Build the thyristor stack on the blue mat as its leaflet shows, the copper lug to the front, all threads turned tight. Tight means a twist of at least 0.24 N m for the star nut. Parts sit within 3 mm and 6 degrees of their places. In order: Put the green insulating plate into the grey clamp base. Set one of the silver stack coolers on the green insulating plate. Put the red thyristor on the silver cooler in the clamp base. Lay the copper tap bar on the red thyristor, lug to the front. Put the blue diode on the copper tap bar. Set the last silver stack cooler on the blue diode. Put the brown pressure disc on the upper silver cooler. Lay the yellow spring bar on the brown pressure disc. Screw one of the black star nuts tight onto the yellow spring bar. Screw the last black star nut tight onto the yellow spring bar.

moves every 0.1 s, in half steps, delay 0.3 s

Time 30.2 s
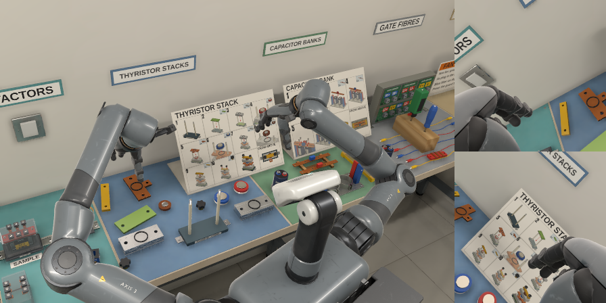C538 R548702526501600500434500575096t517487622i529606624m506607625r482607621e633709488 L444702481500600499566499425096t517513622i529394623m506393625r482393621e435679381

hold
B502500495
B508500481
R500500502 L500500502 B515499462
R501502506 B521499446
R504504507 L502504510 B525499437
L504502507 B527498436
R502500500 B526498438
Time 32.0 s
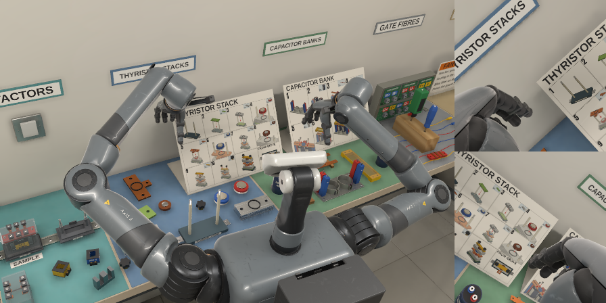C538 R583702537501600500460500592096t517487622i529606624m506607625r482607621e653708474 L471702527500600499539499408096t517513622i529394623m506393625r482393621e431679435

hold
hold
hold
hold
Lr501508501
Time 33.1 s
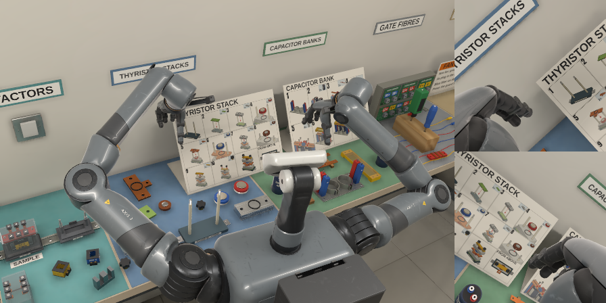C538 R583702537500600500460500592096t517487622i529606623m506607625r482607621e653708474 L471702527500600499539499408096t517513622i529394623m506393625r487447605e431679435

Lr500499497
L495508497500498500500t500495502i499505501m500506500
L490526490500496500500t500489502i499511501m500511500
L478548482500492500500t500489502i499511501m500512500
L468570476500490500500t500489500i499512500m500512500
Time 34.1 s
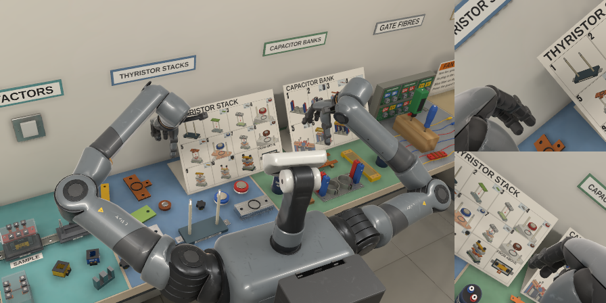C538 R583702537500600500460500592096t517487622i529606624m506607625r482607621e653708474 L463719522500600499547500412070t517496624i528410625m506409625r487459567e424685426

L460592468500486500500t500498500i500503500m500502500
L458592468500486500500t500491500i500506500m500506499r500500498
L459592470500484500500t500499500i500501500m500501500r500501500
L461588470500486500500t500502499i500498500m500498500
L463582473500488500500r500500501
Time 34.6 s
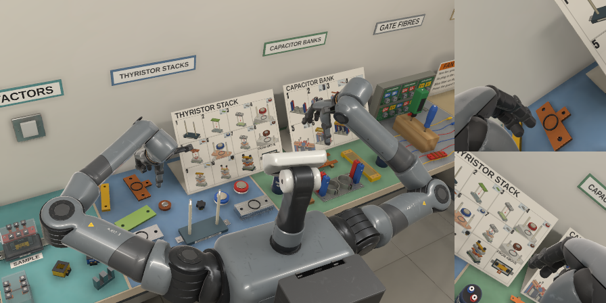C538 R583702537500600500460500592096t517487622i529606624m506607625r482607621e653708474 L453742514500600500558500419066t517495624i527412625m506412625r487459566e420691418

L469566478500490500500i500498500
L480546484500492500500t500501500
L490526490
L495510495500498500500
hold
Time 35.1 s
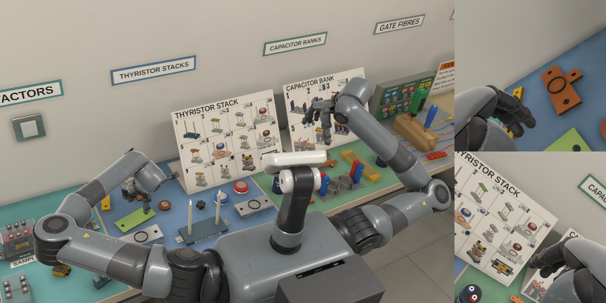C538 R583702537500600500460500592096t517487622i529606624m506607625r482607621e653708474 L443766506500600500568500427066t517494623i527413625m506412624r487460566e417698410

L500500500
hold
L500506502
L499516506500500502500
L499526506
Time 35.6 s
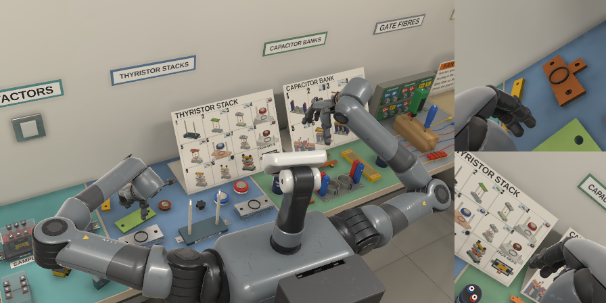C538 R583702537500600500460500592096t517487622i529606624m506607625r482607621e653708474 L442768505500600500569500428066t517495623i527412625m506412624r487460566e417698410

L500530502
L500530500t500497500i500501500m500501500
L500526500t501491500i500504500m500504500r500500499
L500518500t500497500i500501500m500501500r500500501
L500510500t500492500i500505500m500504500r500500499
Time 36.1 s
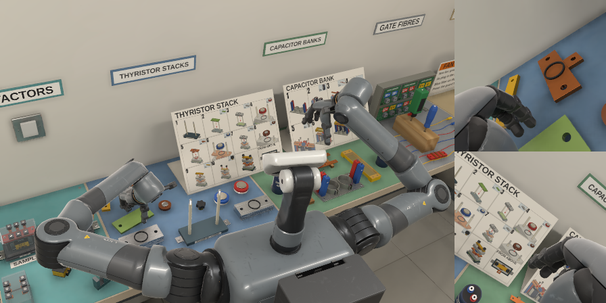C538 R583702537500600500460500592096t517487622i529606624m506607625r482607621e653708474 L442775506500600500569500428065t517494623i527412625m506412624r487460566e417701412

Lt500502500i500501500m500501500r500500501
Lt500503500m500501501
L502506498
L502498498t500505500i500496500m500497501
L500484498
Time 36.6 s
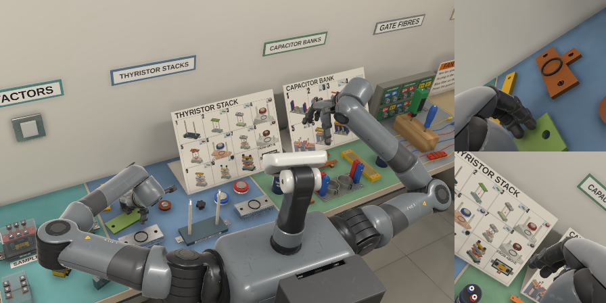C538 R583702537500600500460500592096t517487622i529606624m506607625r482607621e653708474 L441776506499600501569501428058t517489623i527416625m506415624r487460567e417702412

L491470496500498498500m500497500
L477462491500498498500m500499500
L469468489
L471478490500500498500
L480490494
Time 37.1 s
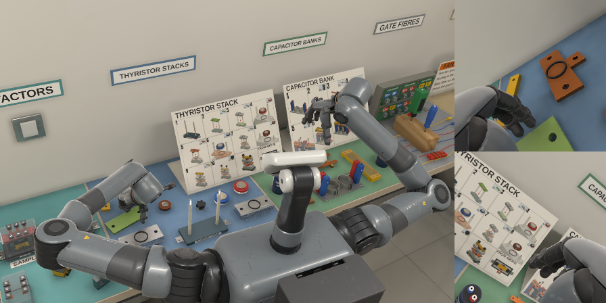C538 R583702537500600500460501592096t517487622i529606623m506607625r482607621e653708474 L439771505500600500570500428066t517494623i527412625m506412625r487460567e417700410

hold
L498500500
hold
hold
hold
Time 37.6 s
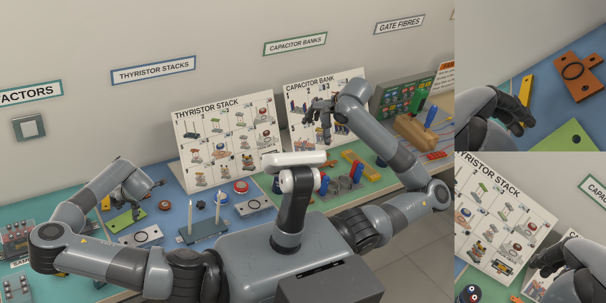C538 R583702537500600500460500592096t517487622i529606624m506607625r482607621e653708474 L435768503501600500570499428066t517494623i527412625m506412625r487460567e416698406

L497510503
L493520506
L495528505498502500500
L498530502t500497500i500503500m500503500
L500528500t500496500i500502500m500502499r500500499
L500524498t500490500i500505500m500504499r500500497
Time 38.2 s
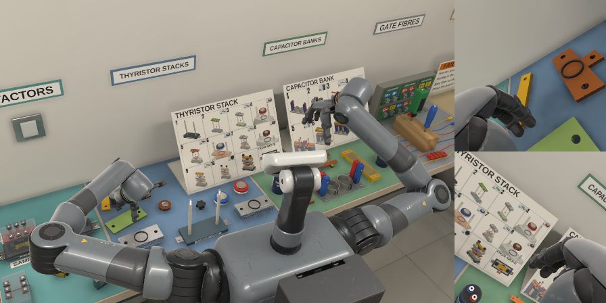C538 R583702537500600500460500592096t517487622i529606623m506607625r482607621e653708474 L434772504501600499569499428066t517494623i527412625m506412625r487460567e416699407

L500514498t500499500i500501500m500501500r500500499
Lt500502500r500500501
L500500500
hold
Lt500497500i500503500m500503500
